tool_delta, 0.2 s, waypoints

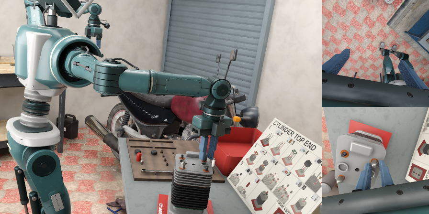R 182 388 954, 0 100 1, 89 0 46, 19. L -335 221 1822, 0 100 0, 57 0 -82, 110. Base. Camera 592, 3 26 97, 99 -12 0

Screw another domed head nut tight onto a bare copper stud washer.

R501502500500499445500 L500500500 B500500500
